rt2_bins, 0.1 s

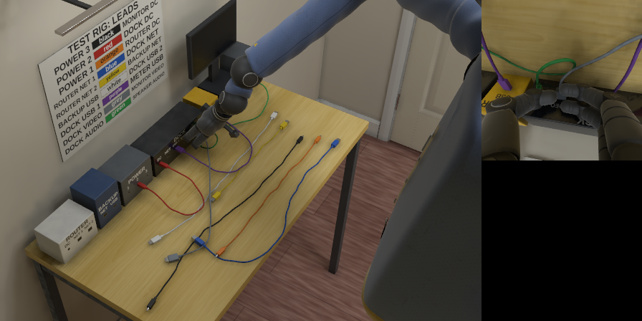R 911 -372 45, 58 -9 -81, 0 99 -11, 4, tips 0 -19 160, 15 5 159, -15 9 158. Base. Camera -13 810 1370, 39 -61 -69, -84 -55 0

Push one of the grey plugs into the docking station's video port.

0 128 128 128 128 127 127 255 128 128 128 128 128 128 128 128 128 128 128 128
